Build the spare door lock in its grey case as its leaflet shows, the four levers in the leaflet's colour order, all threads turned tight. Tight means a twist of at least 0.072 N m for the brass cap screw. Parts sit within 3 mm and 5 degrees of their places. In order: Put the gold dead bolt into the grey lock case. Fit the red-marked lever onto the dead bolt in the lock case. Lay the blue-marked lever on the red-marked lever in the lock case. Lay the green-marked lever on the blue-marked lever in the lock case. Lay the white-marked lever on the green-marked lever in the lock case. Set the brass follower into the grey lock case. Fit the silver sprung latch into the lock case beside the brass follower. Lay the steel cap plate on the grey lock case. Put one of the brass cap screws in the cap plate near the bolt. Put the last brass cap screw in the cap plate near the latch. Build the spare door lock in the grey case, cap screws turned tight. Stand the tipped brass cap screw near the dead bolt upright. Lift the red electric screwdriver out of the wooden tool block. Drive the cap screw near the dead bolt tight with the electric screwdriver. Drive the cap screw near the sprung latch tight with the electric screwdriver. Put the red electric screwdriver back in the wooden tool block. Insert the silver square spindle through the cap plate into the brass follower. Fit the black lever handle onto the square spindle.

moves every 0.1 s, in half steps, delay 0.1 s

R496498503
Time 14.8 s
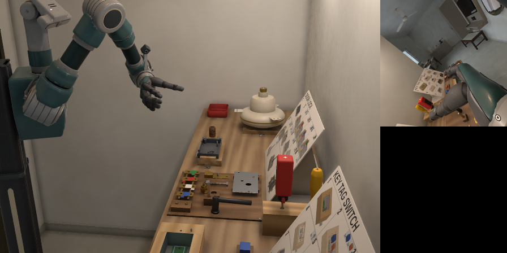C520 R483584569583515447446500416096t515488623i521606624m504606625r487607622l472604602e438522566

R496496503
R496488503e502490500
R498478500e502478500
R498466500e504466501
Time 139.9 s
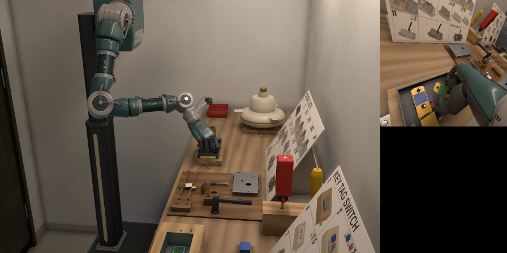C520 R518663633517598508554498416022t518521606i517572608m506544574r490540566l479539559e414612632

R501504502t499505499i501494498m500500497
Ri500498499m500500497r500500497l501501497
R499504503t500497501i499507502m500500502r500500502l500500502
Rt500495501i498509502r500500502l500500502
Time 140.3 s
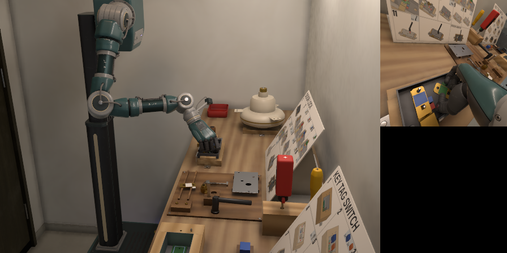C520 R518664633517598508554498416015t516525605i518566606m506544571r490540563l479540556e414612632

Rt500494502i498510503m500500504
Rt500494502i499509502m500500503r500500502l500500502
Rt499495501r500500501
R500502500t499503500i500497501m500500501
R499502503
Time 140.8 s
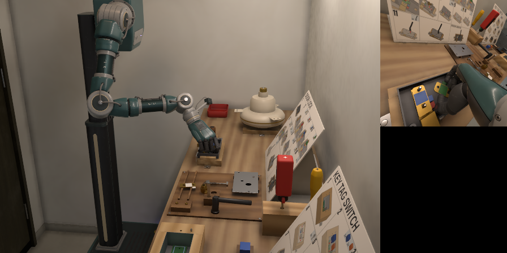C520 R518664633517598508554497416020t518522607i517571607m506543575r490540566l479539559e414612632

Ri501496500m500501499e499494491
R498502504t500503500i501495500
Rt500500499i500499499
Rt500502499i500497499m500500498r500500498l500500498
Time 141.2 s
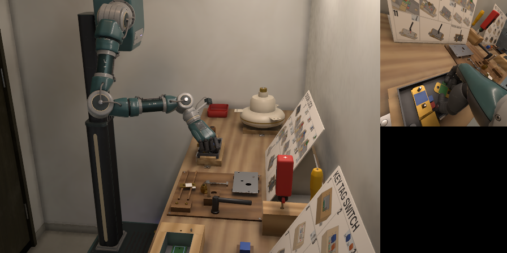C520 R518664633517598508555497416016t517524607i518567608m506544574r490540566l479539560e414611631

Rt500505498i500495498m500500497r500500497l501500497
Rt501507498i501493498m500500497r500500497
Ri501493498m500500497r500500497l501501497
Rt501505499i501495499m500500497r500500497
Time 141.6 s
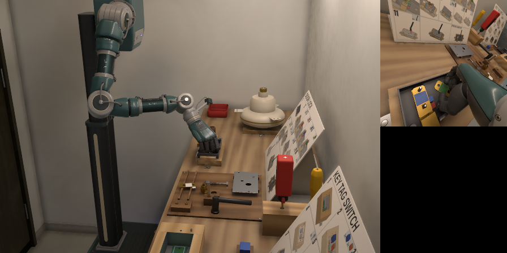C520 R518664634517598508555498416011t517528605i518564606m506544571r490540563l479539557e414611631

Rt500505499i500496500m500500497r500500497l500500498
Rt500505499i500497500m500500497r500500497l500500498
Rt500506498i500496500m500500497l500500498
Rt500507498i500496500m500500497r500501497l500501498
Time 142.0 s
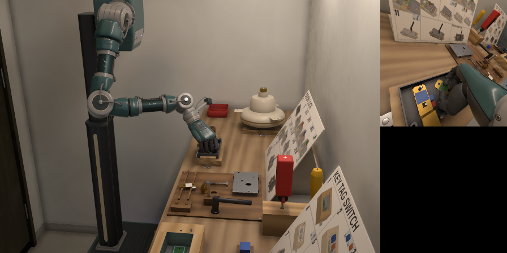C520 R518664634517598508555498417005t518531606i519558605m506544568r490540560l479540555e414611631

Rt500507498i500496500m500500497l500501498
Rl500501498
Ri500498499m500501498r500501499
Rt500508497i500497499l500501499
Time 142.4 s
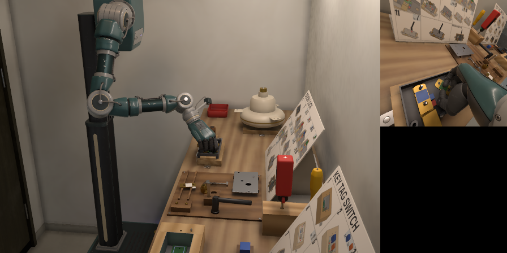C520 R517664634517598509555498417001t518533606i519554605m507544564r490541557l478541552e414611631

Rr499501499
Ri500498500r499501499
hold
Rr500501499
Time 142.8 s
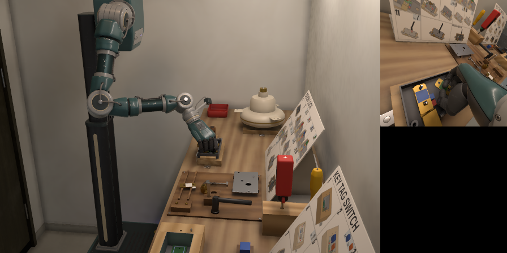C520 R517664634516598509555498417000t519534607i519552605m507545563r490542556l478542551e414611631

hold
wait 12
R501496495t500504497i500502500m500500501r500500501l500499501
R501494495t499498500i499509502m500500502r500498503l501498503
R501488495t498492501i497517503m500499507r500498506l500499505
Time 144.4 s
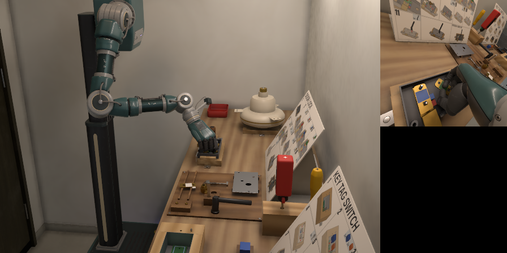C520 R517664634516598509555498417000t519534606i519553605m507545563r490542556l478541551e414611631

R501482495500502500500t498489500i497517502m500497509r500498508l501498507
R502478496503504501500t499492498i498514501m500499508r500499507
R502474496505508501500t499494500i499507500m500500505
R502470496506510503500t500498500i500502500l500500502
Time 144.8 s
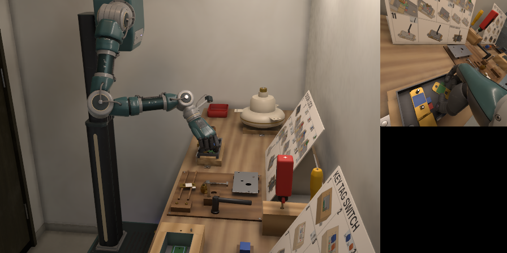C520 R518661633516598509553499415018t517524606i517572608m507543572r490540565l479539559e414611631

R501470495506510506500i500499500l500500501
R500472493506510506500
R501474495505508504500
R501482497504506502500
